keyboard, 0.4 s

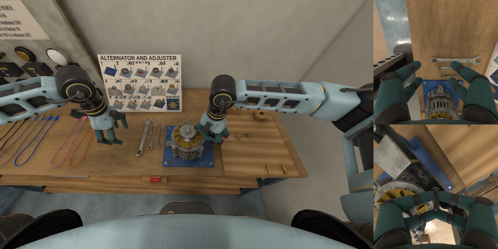R 89 446 259, -2 100 -2, 77 0 -63, 4, tips 19 -10 108, 19 10 108, -19 6 108, -19 -5 108. L -258 414 254, 0 100 1, 1 -1 100, 55, tips 19 35 132, 19 -36 131, -19 -35 131, -19 35 131. Base. Head 0 54. Camera 577, 0 81 58, 100 0 0

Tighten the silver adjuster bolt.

R> a1 w3 e10 x3 thumb 0 1 -1 index 0 -2 -2 middle 0 -2 -2 ring 0 2 -2 L> x1
